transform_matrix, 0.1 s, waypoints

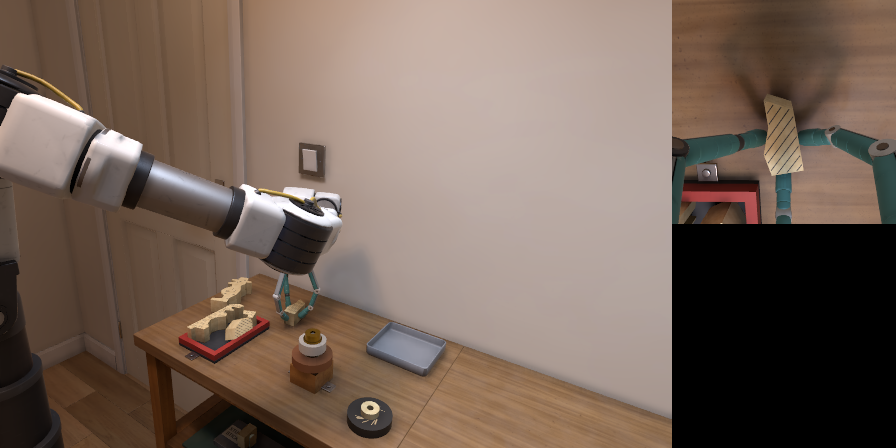R 578 -101 832, 0 4 -100, -37 -93 -4, 31, tips 0 -24 199, 19 10 200, -18 10 199. Base. Camera -67 -821 1394, 70 64 -31, 68 -73 4
matrix: 0.928 -0.371 -0.003 0.578 -0.371 -0.928 0.043 -0.101 -0.019 -0.039 -0.999 0.832; gripper: 0.031; thumb: 0.000 -0.024 0.199; index: 0.019 0.010 0.200; middle: -0.018 0.010 0.199
base: 0.000 0.000 0.000

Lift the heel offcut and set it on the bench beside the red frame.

matrix: 0.935 -0.355 -0.016 0.577 -0.355 -0.935 -0.016 -0.100 -0.010 0.021 -1.000 0.828; gripper: 0.017; thumb: 0.000 -0.018 0.198; index: 0.013 0.005 0.197; middle: -0.015 0.007 0.198
